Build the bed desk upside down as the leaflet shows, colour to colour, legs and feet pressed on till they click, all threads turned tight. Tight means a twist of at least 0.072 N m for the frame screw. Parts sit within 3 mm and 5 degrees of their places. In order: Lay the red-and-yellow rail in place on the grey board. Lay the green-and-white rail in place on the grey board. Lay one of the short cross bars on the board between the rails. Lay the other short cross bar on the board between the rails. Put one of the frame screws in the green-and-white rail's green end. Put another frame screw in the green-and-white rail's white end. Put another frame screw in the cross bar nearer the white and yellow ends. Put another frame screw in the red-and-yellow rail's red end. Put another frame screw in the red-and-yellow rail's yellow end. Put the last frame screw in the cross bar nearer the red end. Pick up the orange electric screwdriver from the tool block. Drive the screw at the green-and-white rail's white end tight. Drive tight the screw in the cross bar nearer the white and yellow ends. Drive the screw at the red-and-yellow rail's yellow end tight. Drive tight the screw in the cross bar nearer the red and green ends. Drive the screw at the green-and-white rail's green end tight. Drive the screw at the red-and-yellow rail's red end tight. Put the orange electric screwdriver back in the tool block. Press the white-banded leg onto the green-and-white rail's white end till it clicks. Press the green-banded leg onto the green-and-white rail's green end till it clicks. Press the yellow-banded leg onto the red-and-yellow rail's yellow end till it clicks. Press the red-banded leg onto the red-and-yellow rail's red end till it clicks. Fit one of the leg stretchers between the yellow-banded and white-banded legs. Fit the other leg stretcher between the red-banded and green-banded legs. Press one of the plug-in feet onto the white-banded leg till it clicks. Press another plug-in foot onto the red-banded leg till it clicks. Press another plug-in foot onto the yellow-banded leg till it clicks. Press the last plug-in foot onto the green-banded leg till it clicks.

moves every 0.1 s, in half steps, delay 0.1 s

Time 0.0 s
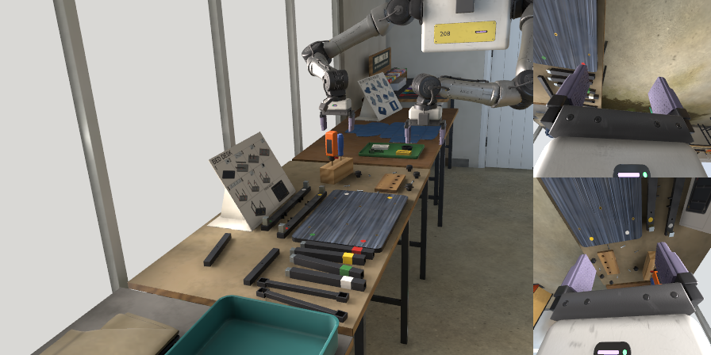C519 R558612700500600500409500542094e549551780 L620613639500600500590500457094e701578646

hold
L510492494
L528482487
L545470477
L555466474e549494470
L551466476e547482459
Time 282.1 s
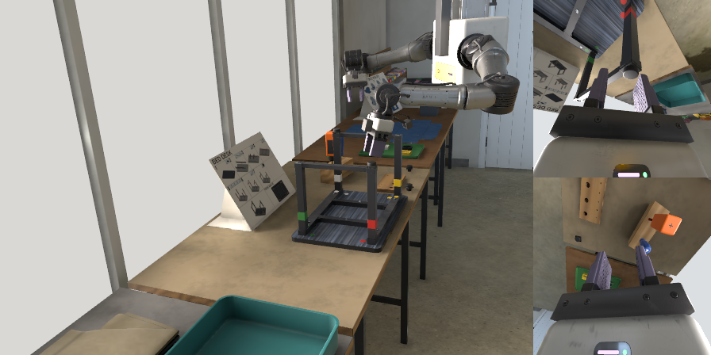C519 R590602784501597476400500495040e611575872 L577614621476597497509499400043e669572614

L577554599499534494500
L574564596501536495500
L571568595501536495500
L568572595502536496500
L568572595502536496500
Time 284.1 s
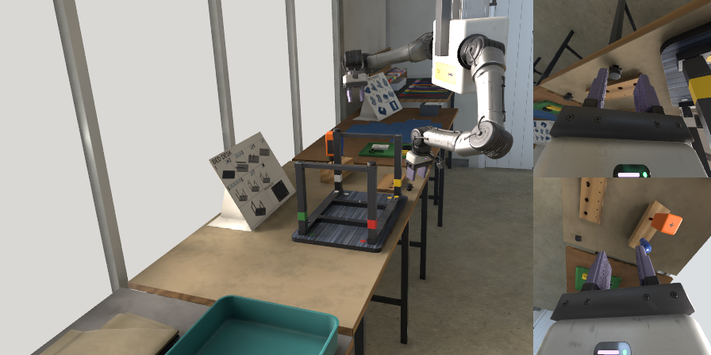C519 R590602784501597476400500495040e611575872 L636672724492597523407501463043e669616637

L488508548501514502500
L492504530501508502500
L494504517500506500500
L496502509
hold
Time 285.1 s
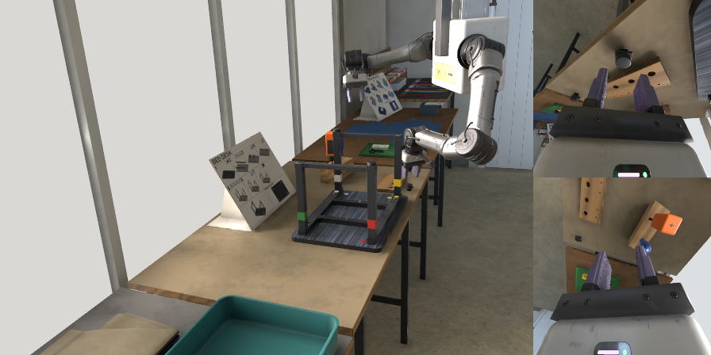C519 R590602784501597476400500495040e611575873 L634675732493597523404500471043e664621645

L498552513
L497542511e497512515
L499524505
L498508501
hold
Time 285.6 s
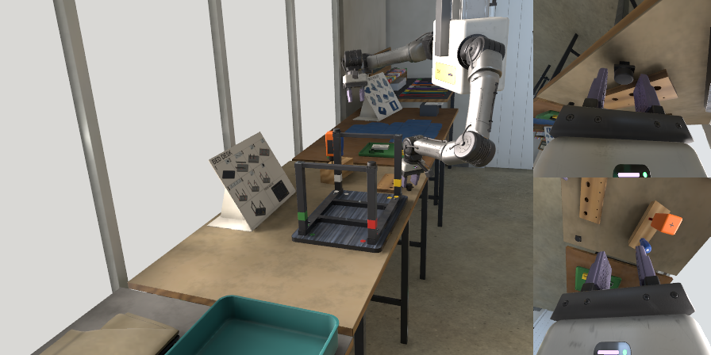C519 R590602784501597476400500495040e611575872 L633684734493597523405500470043e664624648

L500500500500500500460
L500500500500500500460
L500500500500500500460
hold
L500500500500500500462
hold
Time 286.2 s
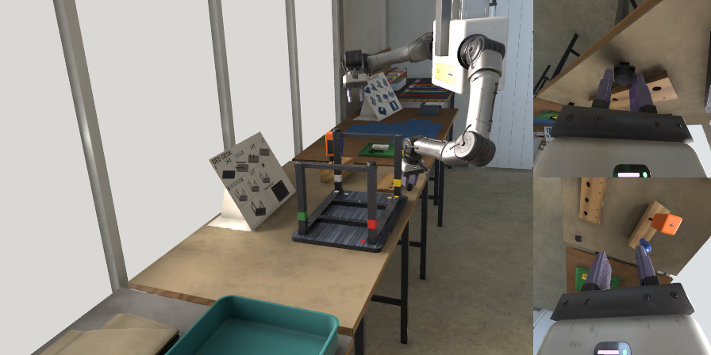C519 R590602784501597476400500495040e611575872 L633684734493597523405500470025e664624648

hold
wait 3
L502466499501504502500
L501428497500510504500
L498396489503520505500
L497384483504530502500
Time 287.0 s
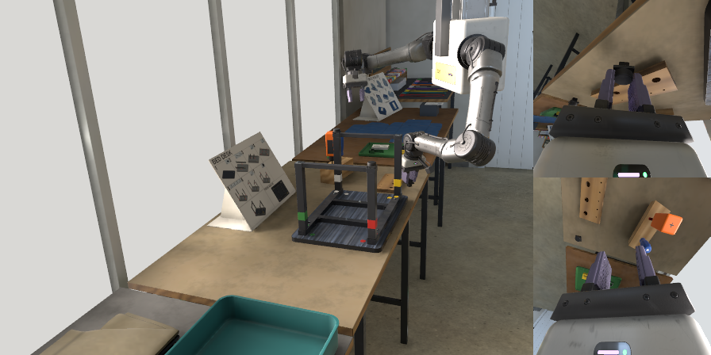C519 R590602784501597476400500495040e611575873 L634674734492597524403498475024e662620644

L495376475502536496500
L490374471503540489500
L483376466503542482500
L475380461502542480500
L470382460501546478500
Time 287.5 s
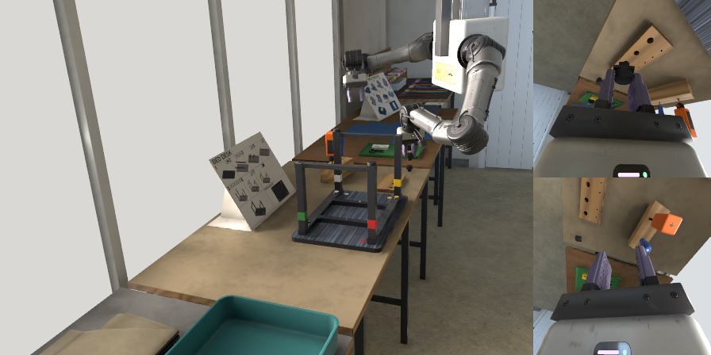C519 R590602784501597476400500495040e611575873 L631643727508596527400506508024e650603635

L465382460502548480500
L460386454504548491500
L455396445504544502500
L458422434502536515500
L461450432501526525500
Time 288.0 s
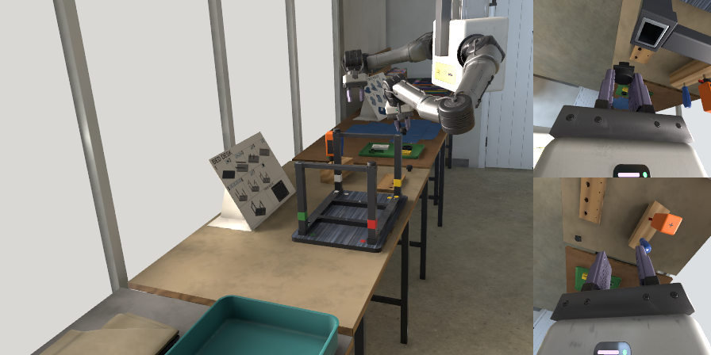C519 R590602784501597476400500495040e611575873 L621615714525594522412512546024e643585629

L472484447500516523500
L481510467499508514500
L489520485
L497518495501500502500
L500510500501500502500
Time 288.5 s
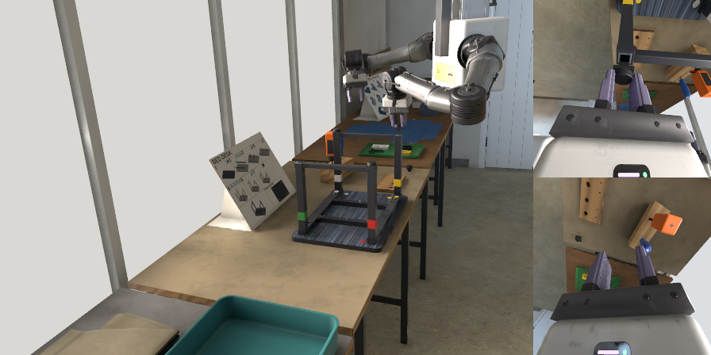C519 R590602784501597476400500495040e611575873 L616613704514597520416501555024e649582624

hold
hold
L500500500
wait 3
L500502500
L499506498
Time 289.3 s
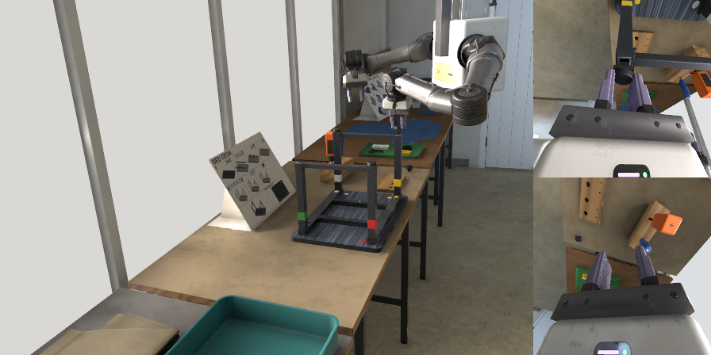C519 R590602784501597476400500495040e611575872 L616614704513597520416500555024e649582624

L499508498
L500510500
L500512500
L500512500
hold
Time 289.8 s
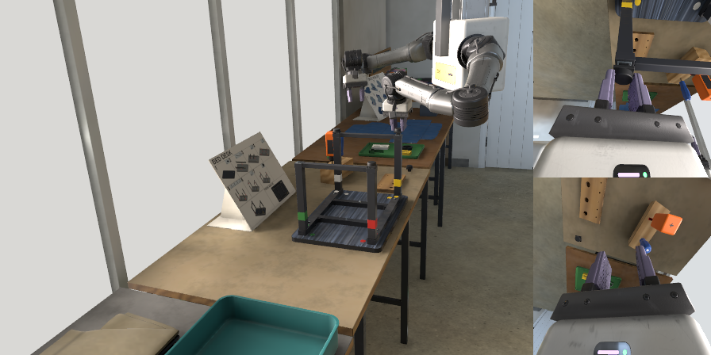C519 R590602784501597476400500495040e611575872 L616617704513597520416500555024e650583624

hold
hold
L500508500
L500518500
L501522502
L503522501
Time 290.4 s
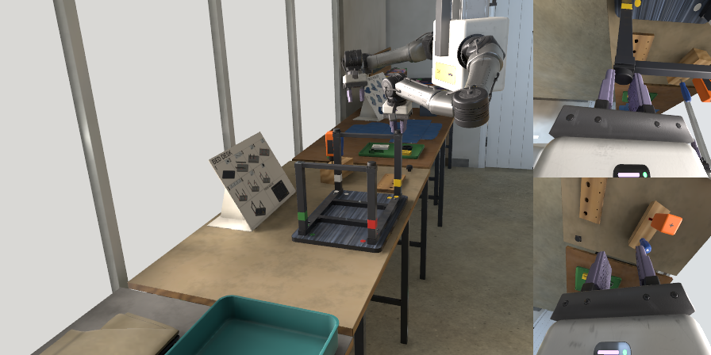C519 R590602784501597476400500495040e611575872 L616618704513597520416500555024e650584624

L503528501
L504534502
hold
hold
L503534501
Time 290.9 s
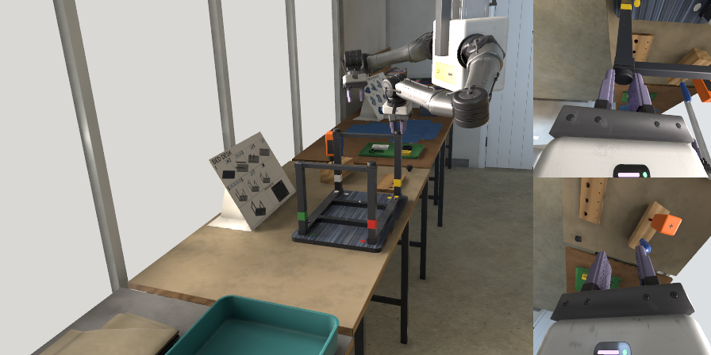C519 R590603784501597476400500495040e611575873 L616619704513597521417499555024e650584624

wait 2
L503524501
L503514501
L502504499
L502496499
L502494499
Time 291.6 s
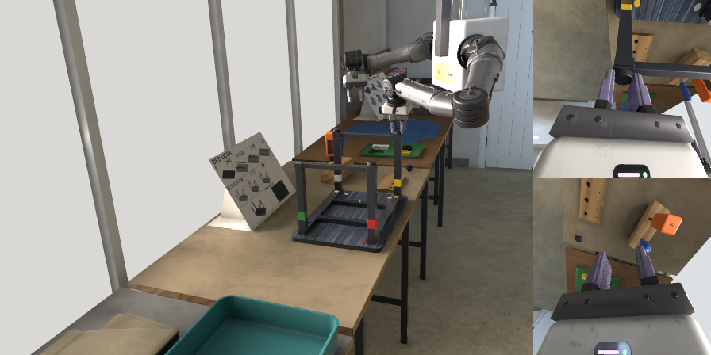C519 R590602784501597476400500495040e611575873 L616619704513597520417499555024e650584624

hold
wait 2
L500496500499500498516
L500500500
hold
hold
